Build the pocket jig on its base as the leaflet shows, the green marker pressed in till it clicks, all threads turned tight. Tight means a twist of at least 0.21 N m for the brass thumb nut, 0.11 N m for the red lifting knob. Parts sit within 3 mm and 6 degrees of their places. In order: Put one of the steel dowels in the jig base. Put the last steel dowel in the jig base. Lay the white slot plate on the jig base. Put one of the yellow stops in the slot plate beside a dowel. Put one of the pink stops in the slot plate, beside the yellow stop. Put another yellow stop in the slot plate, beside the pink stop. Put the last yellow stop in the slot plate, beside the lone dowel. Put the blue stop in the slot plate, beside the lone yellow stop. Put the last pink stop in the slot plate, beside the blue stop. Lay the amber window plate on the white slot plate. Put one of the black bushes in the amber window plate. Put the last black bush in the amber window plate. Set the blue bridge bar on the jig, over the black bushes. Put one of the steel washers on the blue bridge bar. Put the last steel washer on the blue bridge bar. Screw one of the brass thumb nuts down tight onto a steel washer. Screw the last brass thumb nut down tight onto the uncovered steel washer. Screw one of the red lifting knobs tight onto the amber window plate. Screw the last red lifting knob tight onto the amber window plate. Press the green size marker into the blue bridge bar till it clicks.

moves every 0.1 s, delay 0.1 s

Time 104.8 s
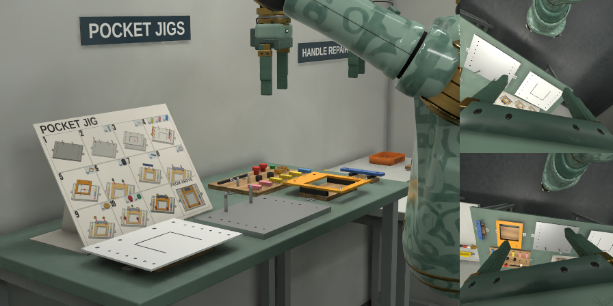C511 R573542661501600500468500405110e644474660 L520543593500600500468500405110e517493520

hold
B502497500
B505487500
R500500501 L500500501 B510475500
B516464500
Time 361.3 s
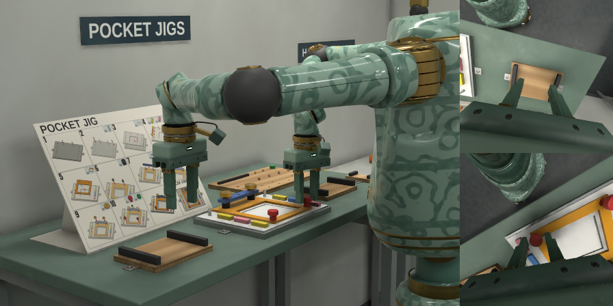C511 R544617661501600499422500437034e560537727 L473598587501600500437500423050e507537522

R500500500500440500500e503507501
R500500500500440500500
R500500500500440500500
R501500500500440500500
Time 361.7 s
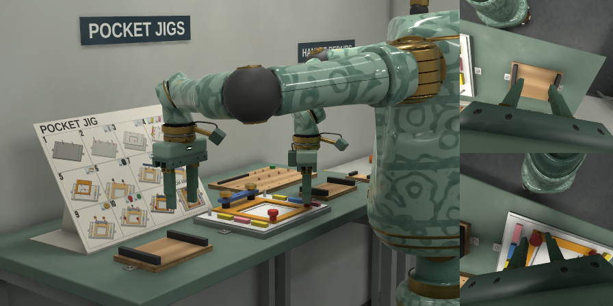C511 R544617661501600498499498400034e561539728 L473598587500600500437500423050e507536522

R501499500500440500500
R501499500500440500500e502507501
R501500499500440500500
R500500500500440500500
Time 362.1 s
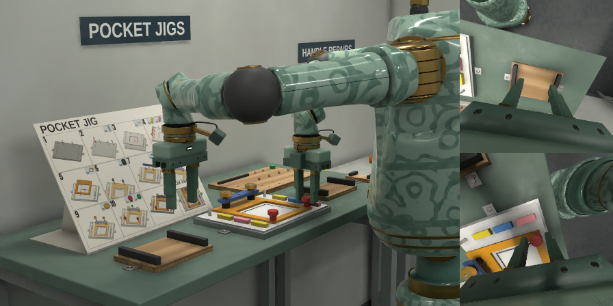C511 R545617661501600498578498437034e562542728 L473599587501600500437500423050e507537522

R500499500500440501500
R501500500500440501500
R501500500500440500500
R500499500500440500500
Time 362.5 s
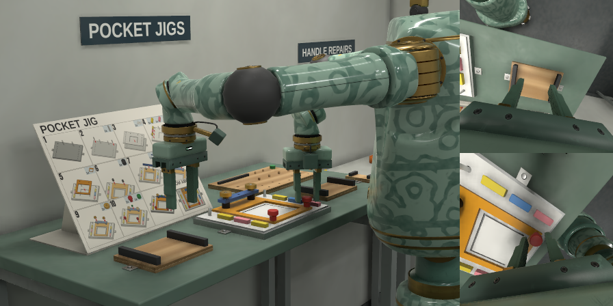C511 R545617661501600499598499521034e563544728 L473598587501600500437500423050e507537522

R500499500500440501500
R500500500500440501500e504509501
R500500500500440500500
R500500500500441500500
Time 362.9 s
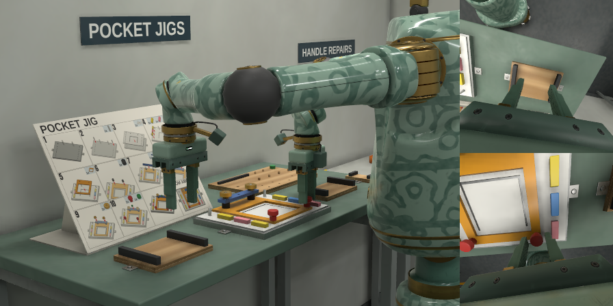C511 R545617661501600499544501590034e564546729 L473598587501600500437500423050e507537522

R501500499500441500500
R501499499500440501500
R501499500500440500500
R500500500500440500500
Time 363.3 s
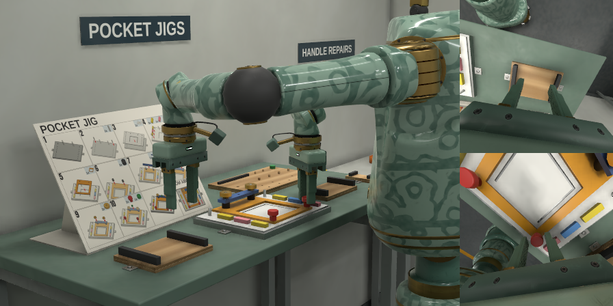C511 R545617661501600499457501590034e564549729 L473599587501600500437500423050e507537522

R500500500500444500500
R500500500500465500500
R501500500500487500500
hold
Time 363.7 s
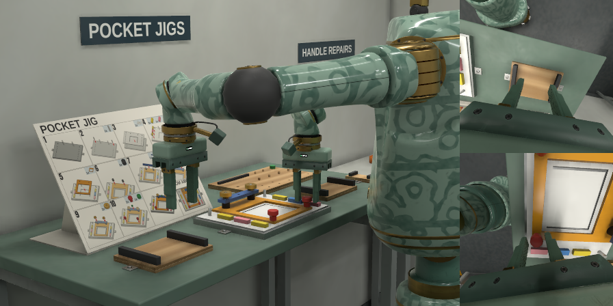C511 R544617661501600499407501538034e565550729 L473598587501600500437500423050e507537522

hold
hold
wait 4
R501500500500500500466
hold
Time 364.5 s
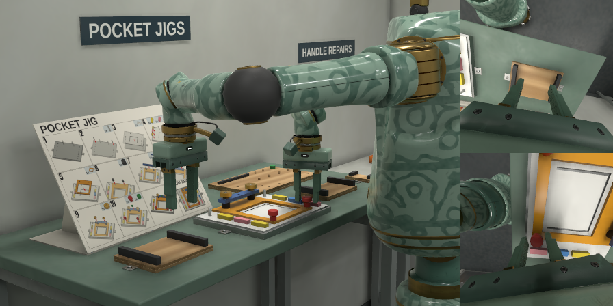C511 R545617661501600499407501536034e565550729 L473598587501600500437500423050e507537522

hold
hold
R501499500500513500500
R501499500499537500500
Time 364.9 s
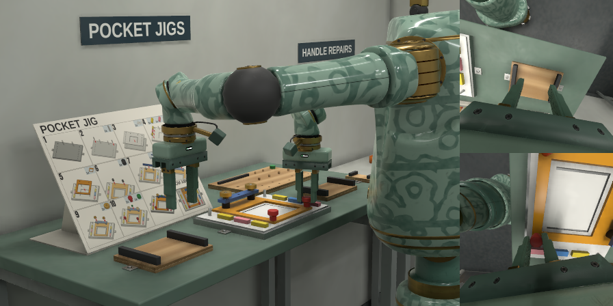C511 R544617661501600499407501536023e565550729 L473599587501600500437500423050e507537522

R501499500499554500500e500498500
R501499500500559500500
R501499500500560500500
R501499500500560500500
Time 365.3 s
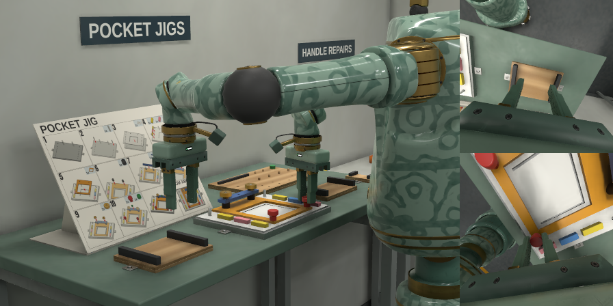C511 R544617661501600499451501587023e565549729 L473599587501600500437500423050e507537522

R501499500500560500500
R501499500500560500500
R502499500500560500500
R502499499500560500500
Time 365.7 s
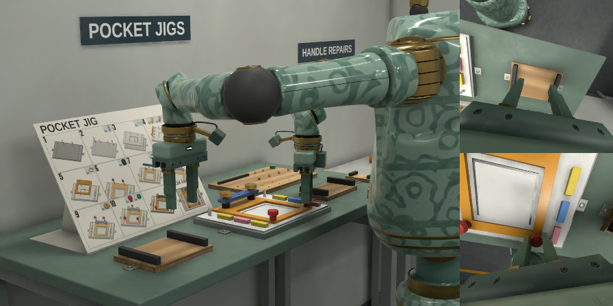C511 R544617661501600499538501593023e564547729 L473599587501600500437500423050e507537522

R501499499500560500500
R501499499499560500500
R501499499499560500500
R501499499500560500500
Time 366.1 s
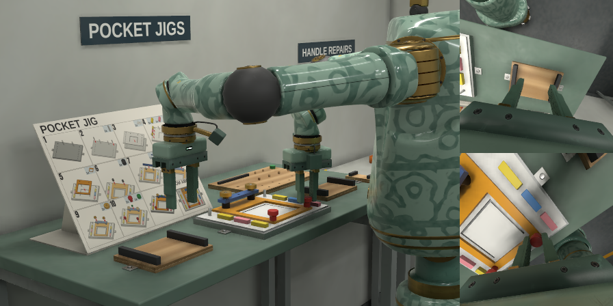C511 R544617661501600499596499528023e562544728 L473598587501600500437500423050e507537522

R501499499500560500500e499498500
R501499499500560500500
R501499499500560501500
R501499499500559501500
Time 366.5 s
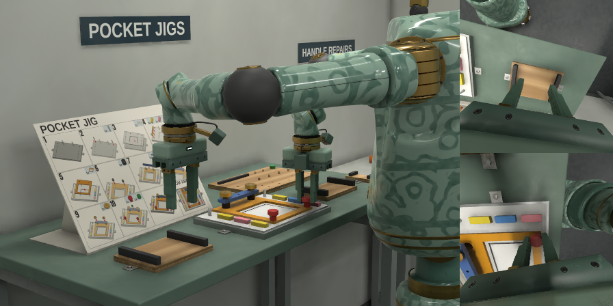C511 R545617661501600499581498442023e562542728 L473599587501600500437500423050e507537522

R501499499500560500500
R500499500500560500500
R500499500500560501500
R500499500500560501500
